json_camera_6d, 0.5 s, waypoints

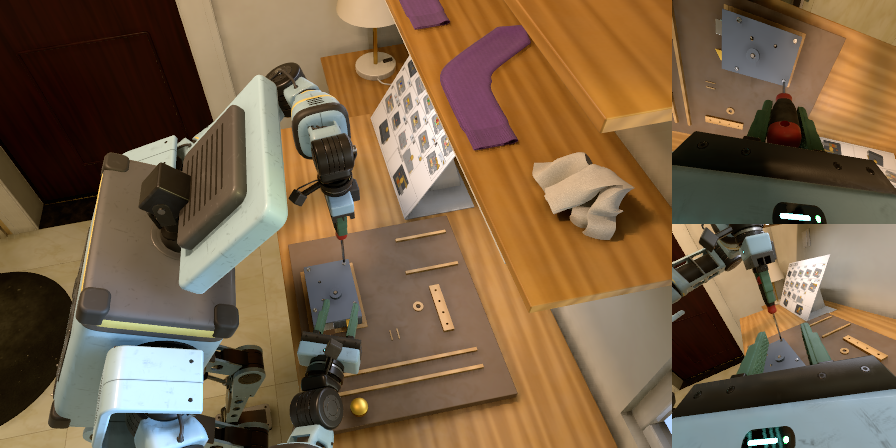R 9 166 1084, 20 -74 65, 98 11 -18, 46. L 9 -2 1207, 7 62 78, -23 -75 62, 33. Base. Camera 1152, -7 -63 -78
{"right": {"position": [0.009, 0.166, 1.084], "rotation": [-0.059, -0.668, -0.742, 0.978, 0.111, -0.178], "gripper": 0.046}, "left": {"position": [0.009, -0.002, 1.207], "rotation": [-0.970, 0.226, -0.086, -0.230, -0.752, 0.618], "gripper": 0.033}, "base": [0.000, 0.000, 0.000]}

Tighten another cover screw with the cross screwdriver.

{"right": {"position": [0.009, 0.166, 1.084], "rotation": [-0.059, -0.668, -0.742, 0.978, 0.111, -0.178], "gripper": 0.046}, "left": {"position": [0.008, -0.003, 1.207], "rotation": [-0.177, 0.778, -0.602, -0.981, -0.093, 0.168], "gripper": 0.020}, "base": [0.000, 0.000, 0.000]}
